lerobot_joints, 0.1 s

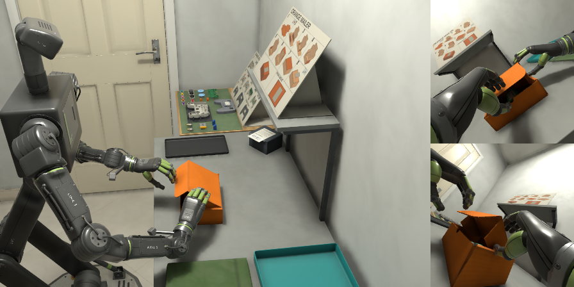R joints 31 37 -62 66 9 54 41, 503 -99 866, 41 82 -39, 21 33 92, 47, tips 16 22 124, 21 84 126, 4 83 125, -12 83 122, -27 85 110. L joints -10 15 -42 121 -45 -38 49, 397 9 882, 63 -19 -76, -73 21 -65, 40, tips 15 -19 125, 21 -74 126, 4 -74 126, -13 -75 121, -27 -77 109. Torso joints 460. Base. Camera 423 -1322 1850, 10 85 -52, 99 -13 -1
{"right_j1.pos": 30.6, "right_j2.pos": 37.5, "right_j3.pos": -61.7, "right_j4.pos": 66.3, "right_j5.pos": 8.8, "right_j6.pos": 54.1, "right_j7.pos": 40.9, "right_grip.pos": 49, "right_thumb_x.pos": 15.6, "right_thumb_y.pos": 21.7, "right_thumb_z.pos": 123.5, "right_index_x.pos": 20.7, "right_index_y.pos": 83.9, "right_index_z.pos": 125.7, "right_middle_x.pos": 3.6, "right_middle_y.pos": 83.2, "right_middle_z.pos": 125.0, "right_ring_x.pos": -12.4, "right_ring_y.pos": 83.4, "right_ring_z.pos": 121.7, "right_little_x.pos": -27.2, "right_little_y.pos": 85.1, "right_little_z.pos": 109.6, "left_j1.pos": -10.4, "left_j2.pos": 14.7, "left_j3.pos": -42.2, "left_j4.pos": 121.4, "left_j5.pos": -44.9, "left_j6.pos": -38.3, "left_j7.pos": 48.7, "left_grip.pos": 42, "left_thumb_x.pos": 14.8, "left_thumb_y.pos": -18.8, "left_thumb_z.pos": 124.7, "left_index_x.pos": 21.1, "left_index_y.pos": -73.9, "left_index_z.pos": 125.7, "left_middle_x.pos": 3.5, "left_middle_y.pos": -74.5, "left_middle_z.pos": 125.7, "left_ring_x.pos": -12.6, "left_ring_y.pos": -75.3, "left_ring_z.pos": 121.4, "left_little_x.pos": -27.5, "left_little_y.pos": -77.1, "left_little_z.pos": 109.4, "t1.pos": 459.7, "forward.pos": 0.0, "left.pos": 0.0, "turn_left.pos": 0.0}

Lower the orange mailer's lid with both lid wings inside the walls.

{"right_j1.pos": 30.2, "right_j2.pos": 36.5, "right_j3.pos": -61.6, "right_j4.pos": 64.9, "right_j5.pos": 8.7, "right_j6.pos": 54.9, "right_j7.pos": 40.2, "right_grip.pos": 76, "right_thumb_x.pos": 14.6, "right_thumb_y.pos": -4.2, "right_thumb_z.pos": 122.9, "right_index_x.pos": 21.7, "right_index_y.pos": 85.4, "right_index_z.pos": 124.7, "right_middle_x.pos": 3.6, "right_middle_y.pos": 84.6, "right_middle_z.pos": 125.0, "right_ring_x.pos": -12.4, "right_ring_y.pos": 84.9, "right_ring_z.pos": 121.7, "right_little_x.pos": -27.2, "right_little_y.pos": 87.1, "right_little_z.pos": 109.6, "left_j1.pos": -5.4, "left_j2.pos": 19.3, "left_j3.pos": -47.9, "left_j4.pos": 120.4, "left_j5.pos": -48.2, "left_j6.pos": -42.6, "left_j7.pos": 57.4, "left_grip.pos": 42, "left_thumb_x.pos": 14.7, "left_thumb_y.pos": -19.1, "left_thumb_z.pos": 124.7, "left_index_x.pos": 21.2, "left_index_y.pos": -74.1, "left_index_z.pos": 125.7, "left_middle_x.pos": 3.5, "left_middle_y.pos": -74.4, "left_middle_z.pos": 125.7, "left_ring_x.pos": -12.5, "left_ring_y.pos": -75.2, "left_ring_z.pos": 121.4, "left_little_x.pos": -27.5, "left_little_y.pos": -77.3, "left_little_z.pos": 109.4, "t1.pos": 459.3, "forward.pos": 0.0, "left.pos": 0.2, "turn_left.pos": 0.0}
